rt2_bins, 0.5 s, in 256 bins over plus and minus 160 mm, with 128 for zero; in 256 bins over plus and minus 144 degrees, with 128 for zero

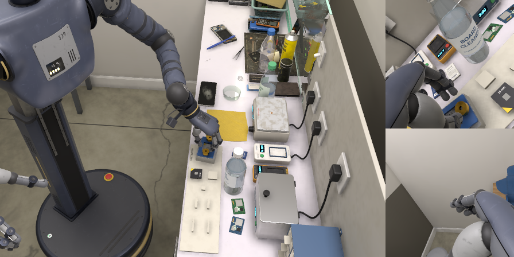R 460 -372 499, 76 36 -54, 45 -89 3, 96, tips 15 -12 123, 21 106 124, 4 106 125, -13 107 122, -28 104 102. L 463 229 87, 1 0 -100, -97 -25 -1, 27, tips 14 -26 124, 24 -68 125, 6 -68 125, -10 -41 66, -22 -39 59. Base. Camera 896 -499 1097, -38 56 -74, 83 56 1

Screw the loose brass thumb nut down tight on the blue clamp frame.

0 128 128 128 128 128 128 0 128 128 128 128 128 128 128 128 128 128 128 128 128 128 128 128 128 112 128 128 128 184 128 128 128 128 128 128 128 128 128 128 128 128 128 128 128 128 128 128
